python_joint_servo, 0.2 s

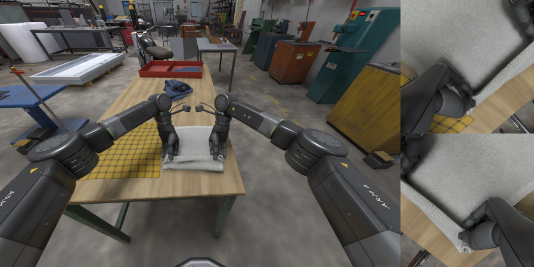R joints 92 14 -81 55 -79 103 -143, 507 -65 827, -87 3 -50, 50 18 -85, 0, tips 17 38 125, 21 53 126, 2 50 125, -12 46 122, -28 49 110. L joints 92 20 -81 58 101 -105 34, 507 110 828, -87 -3 -50, -49 18 85, 1, tips 15 -37 125, 21 -53 126, 7 -53 125, -12 -47 122, -28 -49 109. Torso joints 179. Base. Camera 168 -1 1267, 74 -1 -67, -1 -100 0
right.servo_j([1.605, 0.245, -1.419, 0.953, -1.372, 1.806, -2.496])
right.gripper.move(0.000)
right.move_thumb(0.017, 0.038, 0.125)
right.move_index(0.021, 0.053, 0.126)
right.move_middle(0.002, 0.050, 0.125)
right.move_ring(-0.012, 0.046, 0.122)
right.move_little(-0.028, 0.049, 0.110)
left.servo_j([1.601, 0.348, -1.416, 1.007, 1.768, -1.825, 0.599])
left.gripper.move(0.001)
left.move_thumb(0.015, -0.037, 0.125)
left.move_index(0.021, -0.053, 0.126)
left.move_middle(0.007, -0.053, 0.125)
left.move_ring(-0.012, -0.047, 0.122)
left.move_little(-0.028, -0.049, 0.109)
torso.move(0.179)
base.move(0.000, 0.000, 0.000)

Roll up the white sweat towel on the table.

right.servo_j([1.605, 0.260, -1.419, 0.980, -1.388, 1.781, -2.482])
right.move_thumb(0.022, 0.084, 0.099)
right.move_index(0.018, 0.024, 0.112)
right.move_middle(0.005, 0.038, 0.119)
left.servo_j([1.600, 0.365, -1.412, 1.034, 1.754, -1.799, 0.610])
left.gripper.move(0.000)
left.move_thumb(0.021, -0.080, 0.100)
left.move_index(0.019, -0.029, 0.113)
left.move_middle(0.005, -0.040, 0.119)
